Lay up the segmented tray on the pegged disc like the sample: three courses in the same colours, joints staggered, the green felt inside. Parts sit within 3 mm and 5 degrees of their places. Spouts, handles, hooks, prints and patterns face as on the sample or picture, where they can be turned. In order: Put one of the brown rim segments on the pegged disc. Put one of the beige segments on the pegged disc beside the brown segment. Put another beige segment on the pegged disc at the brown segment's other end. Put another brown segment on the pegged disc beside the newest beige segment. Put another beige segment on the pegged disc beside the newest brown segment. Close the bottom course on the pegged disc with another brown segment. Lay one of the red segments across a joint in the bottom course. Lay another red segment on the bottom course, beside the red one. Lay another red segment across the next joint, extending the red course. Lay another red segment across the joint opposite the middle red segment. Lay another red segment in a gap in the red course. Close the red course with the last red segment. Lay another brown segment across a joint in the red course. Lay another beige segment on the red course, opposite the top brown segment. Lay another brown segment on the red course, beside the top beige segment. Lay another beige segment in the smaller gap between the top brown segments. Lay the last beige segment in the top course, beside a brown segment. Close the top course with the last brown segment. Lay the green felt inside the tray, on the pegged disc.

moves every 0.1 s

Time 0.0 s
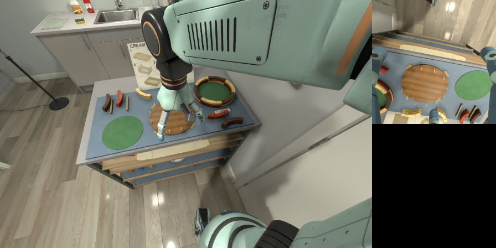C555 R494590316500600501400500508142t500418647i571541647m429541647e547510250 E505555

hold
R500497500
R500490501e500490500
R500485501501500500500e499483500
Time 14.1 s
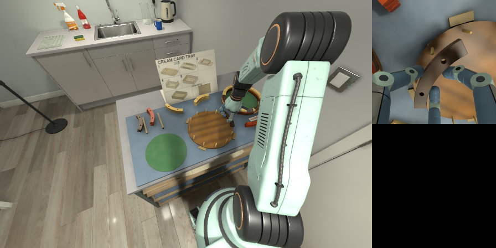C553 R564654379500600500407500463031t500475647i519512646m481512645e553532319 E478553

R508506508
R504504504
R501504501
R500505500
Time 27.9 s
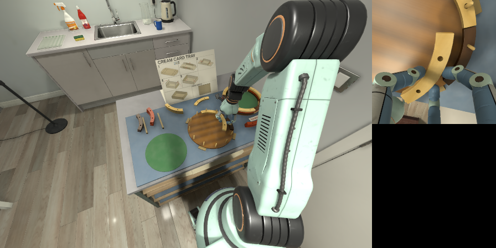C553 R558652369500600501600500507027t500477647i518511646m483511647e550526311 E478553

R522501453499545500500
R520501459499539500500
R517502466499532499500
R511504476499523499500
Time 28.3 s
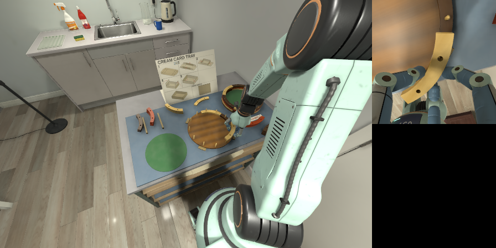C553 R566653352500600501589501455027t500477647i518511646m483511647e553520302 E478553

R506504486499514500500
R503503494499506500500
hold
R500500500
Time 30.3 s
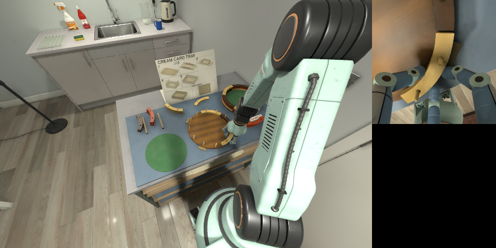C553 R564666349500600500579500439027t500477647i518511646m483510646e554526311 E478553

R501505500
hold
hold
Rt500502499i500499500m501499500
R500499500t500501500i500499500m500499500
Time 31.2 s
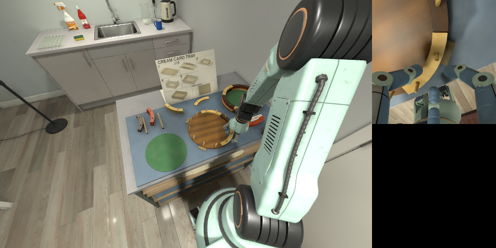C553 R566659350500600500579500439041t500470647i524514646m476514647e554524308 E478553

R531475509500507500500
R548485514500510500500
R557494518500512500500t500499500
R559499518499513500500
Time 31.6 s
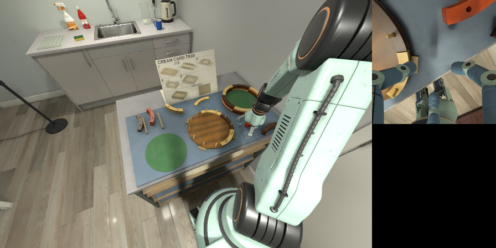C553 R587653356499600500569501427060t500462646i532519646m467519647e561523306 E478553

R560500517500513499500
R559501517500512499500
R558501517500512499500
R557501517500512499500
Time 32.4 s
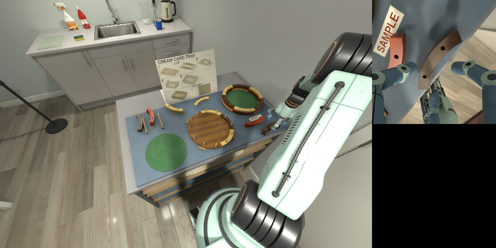C553 R628654367500600500544500410060t500462646i533519646m467519647e585539315 E478553

R506504502
hold
hold
hold
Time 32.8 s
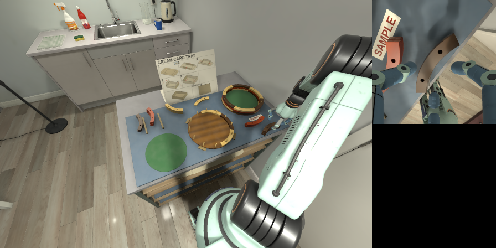C553 R630655368500600500543500410060t500462646i533519646m467519647e586540316 E478553

R500509502t500505500i496498500m505497500
R500517503501499501500
R500518502i496498500
R500514501t500502499m503498499
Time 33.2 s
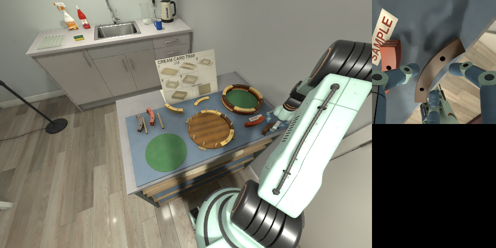C553 R630662369499600500544501410050t500467646i529517646m472516647e587543318 E478553

R499508501t500502499i497498499m503498499
Rt500502500i498499500
R500501501m502499500
Ri499499500
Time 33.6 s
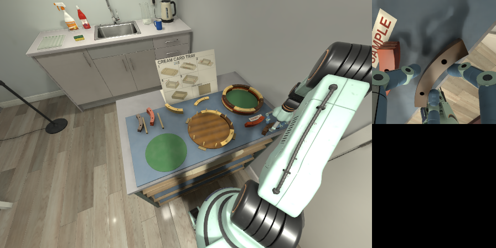C553 R630663369499600501544501410045t500469646i527516646m474515646e588544319 E478553

R500500500t500499501i501500501m498501501
hold
Rt500505500i496498500m503498500
hold
Rt500506500i495497500m504498500
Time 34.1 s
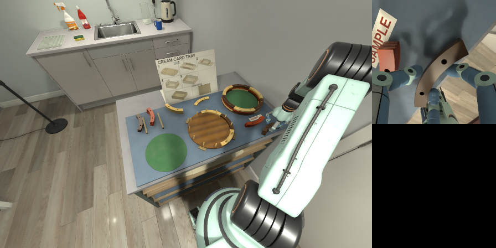C553 R630663369499600501544501410039t500473647i524514646m476514646e588544319 E478553

Rt500505500i496498500m504498500
Ri496498500m504498500
Rt500502499i497498499m502498499
R500499500
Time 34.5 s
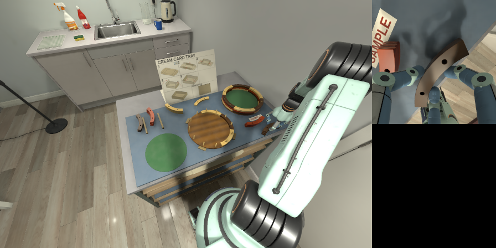C553 R630663369499600501544501410034t500475647i521513647m479513646e588544319 E478553

R500494500
R497488499500498500500
R486481496500490500500
R473478493500480500500
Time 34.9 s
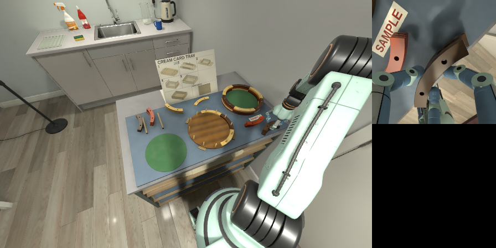C553 R625657368500600501553501415034t500475647i520513646m479513646e585541316 E478553

R458481489500468499500
R446488486500459500500
R441494484500456500500
R440497484500455500500
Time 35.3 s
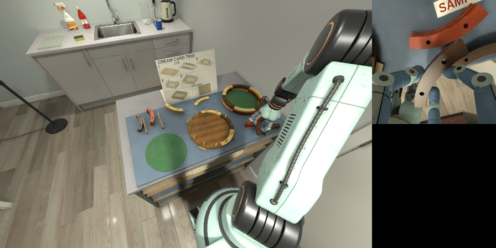C553 R605652363501600501589500454034t500475647i520513646m479513646e572529311 E478553

R439499483500454501500
R440500484499455501500
R441500484499456501500
R440500484500455501500
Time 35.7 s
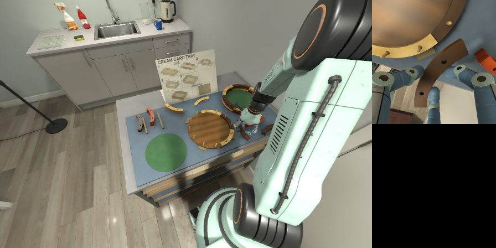C553 R575652354500600500596499529034t500475647i520513646m479513646e558522305 E478553

R439499484500454501500
R440499484500455501500
R441500484500456501500
R441501485500456501500
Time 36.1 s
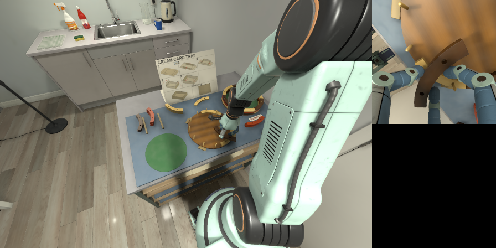C553 R549652347500600501556499583034t500475647i520513646m479513646e547518299 E478553

R447502486499460501500
R456503489499467501500
R471504493500479501500
R483505496500487501500
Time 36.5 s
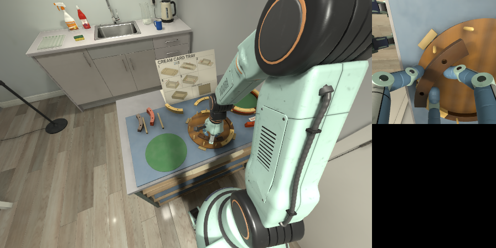C553 R533654343500600501516499599034t500475647i520513646m479513646e539518297 E478553

R493503499
hold
hold
R500500500500500500500
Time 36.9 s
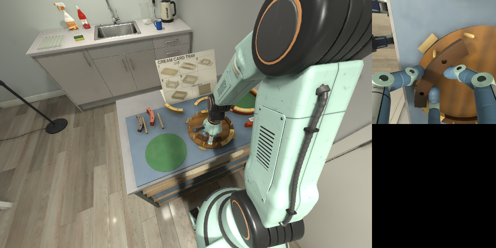C553 R531654343500600500513500599034t500475647i520513646m479513646e538518298 E478553

hold
hold
R504502496
R506505493
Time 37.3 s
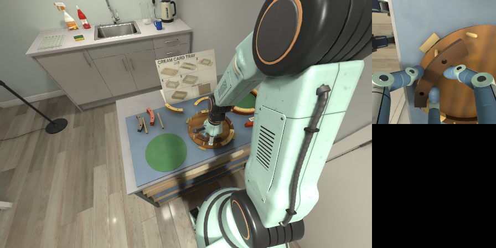C553 R532655342500600500513500599034t500475647i520513646m479513646e539518298 E478553

R505505494
R503504496
R502504498
R501504499
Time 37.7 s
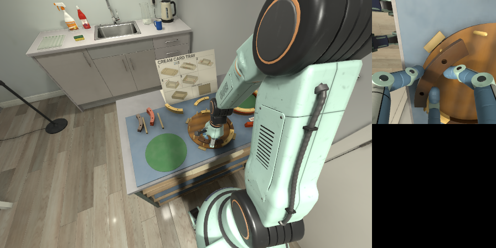C553 R534657340500600500513500599034t500475647i520513646m479513646e539518299 E478553

R500505500
R500506500
R499509500
R499513499
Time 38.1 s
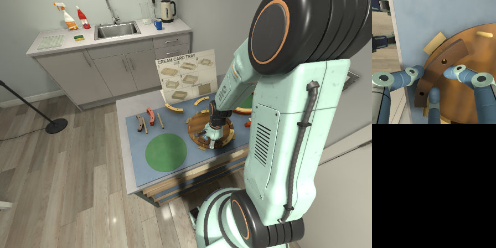C553 R534660340500600500513500599034t500475647i520513646m479513646e538520301 E478553

R500516499
R500515499
R500512500
R501507500
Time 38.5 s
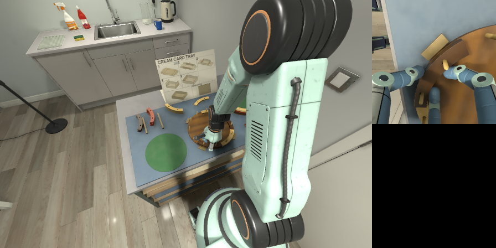C553 R534666340500600500513500599034t500475646i520513646m479513646e537523307 E478553

R501503499
hold
R500500500
Rt500503500m501498500
hold
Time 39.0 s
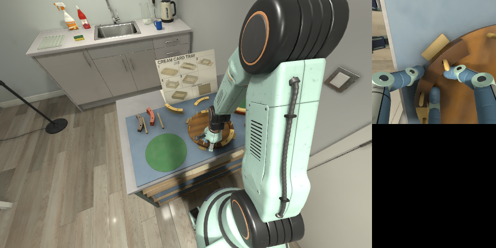C553 R534667340500600500513500599033t500475647i520513646m479513646e537524308 E478553

Rt500499500i503500500m498500500
R500498500t500492500i508503501m492503501
R500493500t500488500i511505501m489505501
R500486500t500489500i510505500m490505500
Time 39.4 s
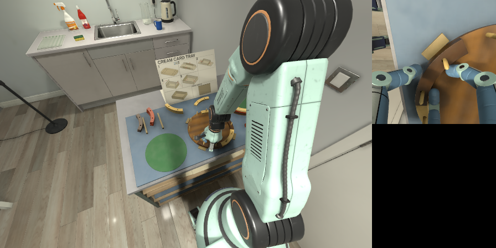C553 R534665340500600500513500599046t500468647i526515647m473515647e538523306 E478553

R500474501
R499465506499504500500
R498471528499521500500
R497484551500538500500
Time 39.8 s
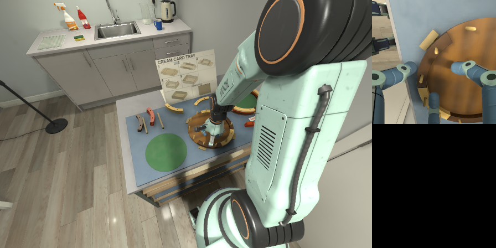C553 R533653345500600500526500597059t500462647i532519646m467519646e539518299 E478553

R497494563500545499500
R497499564500547499500
R497501562500547500500
R497501562500547500500
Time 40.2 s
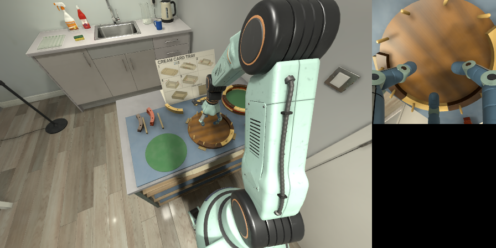C553 R532651373500600499583500556060t500462647i533519646m467519646e538527313 E478553

R497501563501546500500
R496501564501547500500
R496501562501547499500
R497502563501548499500
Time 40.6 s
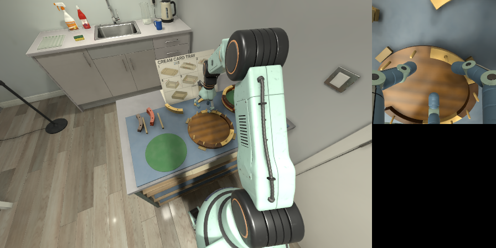C553 R531651400500600499599500489060t500462647i533519646m467519646e538542328 E478553

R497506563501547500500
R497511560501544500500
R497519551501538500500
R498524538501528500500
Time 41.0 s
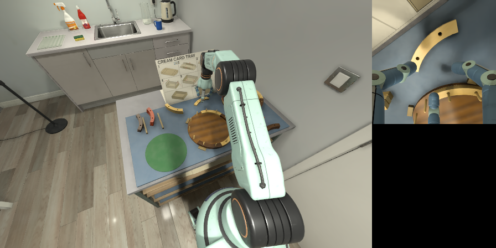C553 R529655425500600499572499431060t500462647i533519646m467519646e537568343 E478553

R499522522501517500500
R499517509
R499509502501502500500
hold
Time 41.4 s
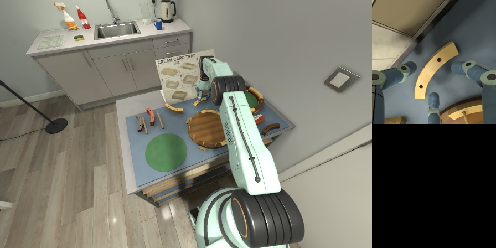C553 R529662431500600499560500420060t500462647i533519646m467519646e537582347 E478553

hold
hold
R495500496
R489500490
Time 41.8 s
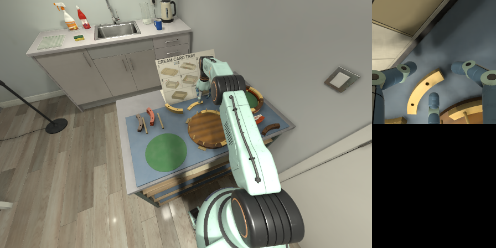C553 R528663430500600500560500420060t500462647i533519646m467519646e537580347 E478553

R480500481
R475500476500501500500
R478499479
R486500486
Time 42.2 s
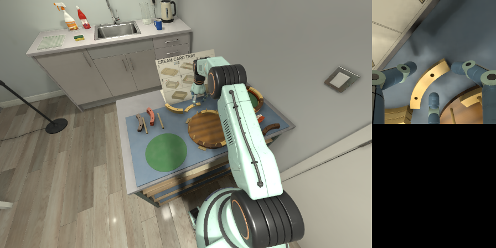C553 R519663422500600500559500420060t500462647i533519646m467519646e532568343 E478553

R493501494500500500500
hold
hold
hold
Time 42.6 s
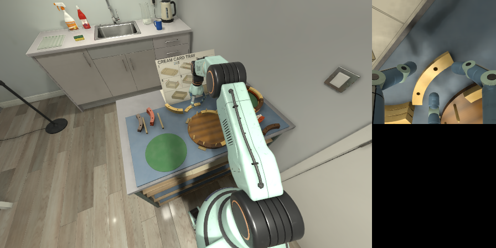C553 R517663420500600500559500420060t500462647i533519646m467519646e531567342 E478553

R496500495t500506500i496498500m504498500
R492500491500501500500
R489504489i496498500m504498500
R489509489t500503499i497498499m503498499
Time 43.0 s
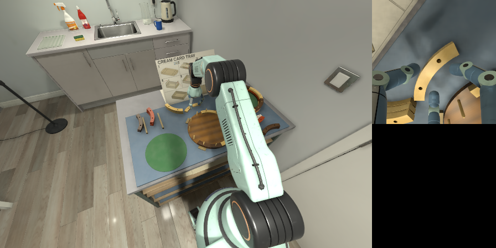C553 R514664416500600500559500419050t500468647i529517646m471517646e529564340 E478553

R493512493t500503499i497498499m503498499
R498512497t500499500i499499500m501500500
R499509500m500500501
R499505501
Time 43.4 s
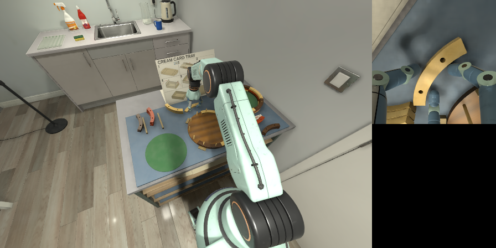C553 R512669415500600500559500419048t500468647i527516646m472516646e528565340 E478553

R499502501
hold
R500501500
hold
Rt500506500i496497501m504497500
Rt500510500i492495500
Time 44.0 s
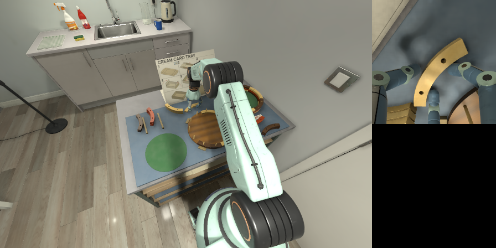C553 R512669416500600500559500419047t500468647i527516646m473516647e528566341 E478553

Rt500505500i496498500m504497500
Rt500505500i495497500m504498500
Rt500501500i495497500m505498500
R499501500499501500500m504498500
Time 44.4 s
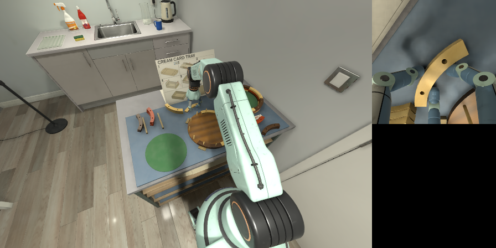C553 R512668416500600500559500419036t500475647i524514647m478513647e528566341 E478553

Rt500503499i496498498m502498499
R499502500500500500500
R499501500t500505499i496498498m502498499
R500495500
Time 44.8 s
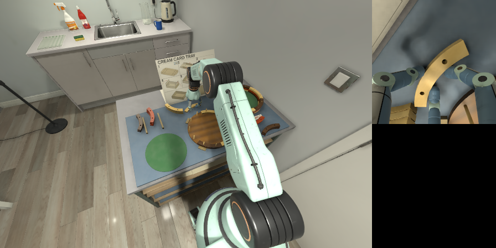C553 R512668415500600500558500419033t500476647i521514646m480513646e528566341 E478553

R500487499500499500500
R500474496500497500500
R499465489500492500500
R499468472500479500500
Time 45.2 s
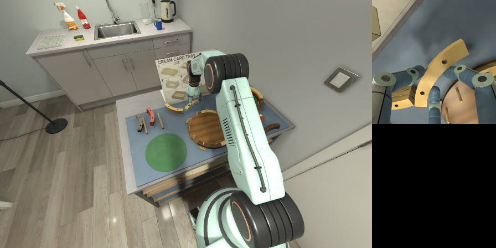C553 R512657411500600501566500425032t500476647i520513646m480513646e528558337 E478553

R499475454499467500500
R498486443499460500500
R498495439500456500500
R499499438499454501500
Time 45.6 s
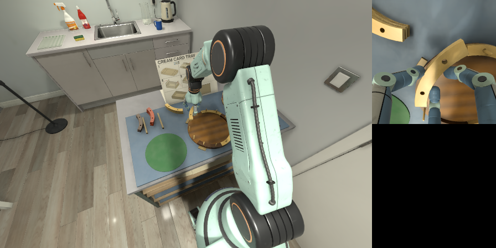C553 R511652390500600501595500469032t500476647i520513646m480513646e528538323 E478553

R499500439499455500500
R499501446499461500500
R498502456499469500500
R499504471499479500500
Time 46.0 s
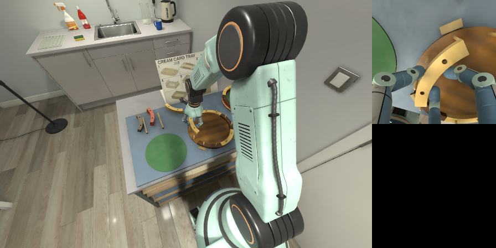C553 R511653367500600501596500527032t500476647i520513646m480513646e529527310 E478553

R500505484499488500500
R500504493499495500500
hold
hold
hold
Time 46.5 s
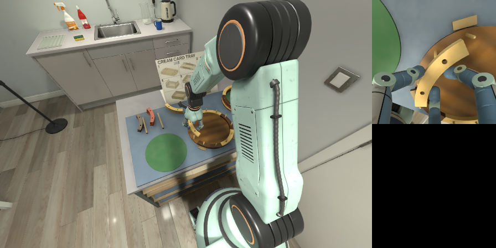C553 R511654362500600500592500538032t500476647i520513646m480513646e529526309 E478553

R499502497
R498504493
R498505493
R498504495
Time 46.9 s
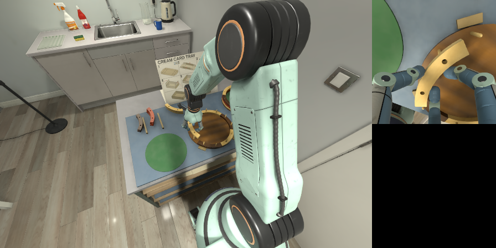C553 R510655360500600500592500538032t500476647i520513646m480513646e528526308 E478553

R499504497
R500504499
R500505500
R500506500
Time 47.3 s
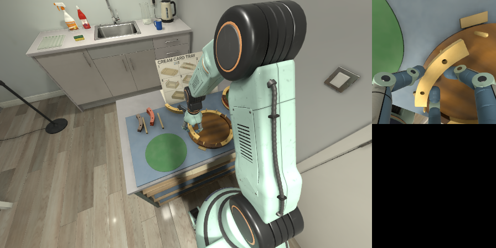C553 R510657359500600500592500538032t500476647i520513646m480513646e528527309 E478553

R499509500
R499513500
R499516500
R500516500
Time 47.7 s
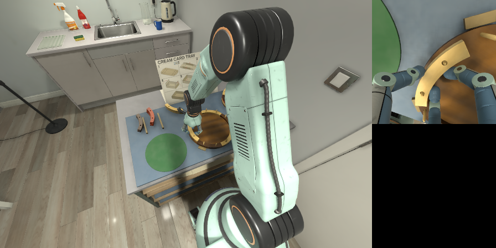C553 R509663359500600500592500538032t500476647i520514646m480513646e526530312 E478553

R500512500
R500508500
R500504500
hold
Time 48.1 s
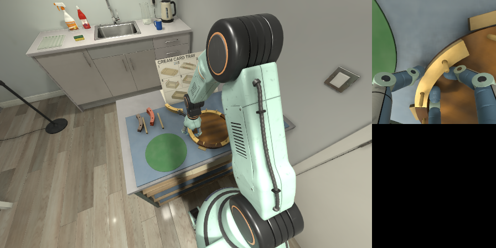C553 R509667359500600500592500538032t500476647i520514646m481513646e525532315 E478553

hold
Rt500502499i501498500m499499500
R500498500t500495499i506501500m494501500
R500493500t500489500i511504501m489505501
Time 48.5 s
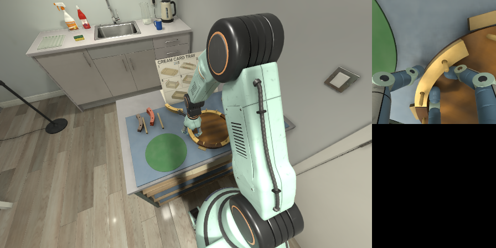C553 R509666359500600500592500538037t500474647i522514646m478514646e525532315 E478553

R500487500t500487500i512505501m488505501
R500477500t500491500m491505500
R500471500m495502500
R500475500
